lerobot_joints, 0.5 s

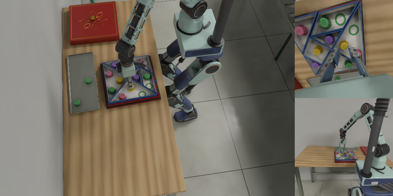R joints -26 29 13 108 -9 43 39, 405 279 73, 0 0 -100, -10 100 0, 34. Torso joints 311. Base. Camera 420 1099 1378, -6 -48 -88, -99 15 -1
{"j1.pos": -26.1, "j2.pos": 29.2, "j3.pos": 13.1, "j4.pos": 108.3, "j5.pos": -9.3, "j6.pos": 43.2, "j7.pos": 38.8, "grip.pos": 24, "t1.pos": 310.9, "forward.pos": 0.0, "left.pos": 0.0, "turn_left.pos": 0.0}

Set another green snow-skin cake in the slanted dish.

{"j1.pos": -18.2, "j2.pos": 37.4, "j3.pos": 11.4, "j4.pos": 91.9, "j5.pos": -8.8, "j6.pos": 51.5, "j7.pos": 28.4, "grip.pos": 29, "t1.pos": 310.8, "forward.pos": -0.1, "left.pos": 0.1, "turn_left.pos": 0.0}
